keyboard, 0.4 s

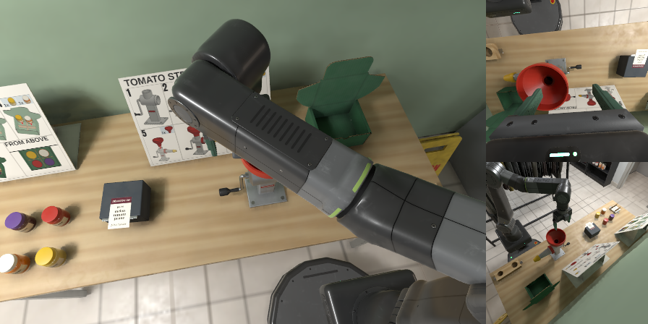R -19 485 265, 1 100 0, -99 1 -16, 99. Base. Camera 844, -3 90 42, 100 3 0

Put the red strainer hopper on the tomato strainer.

> d2 r16 s10 z11
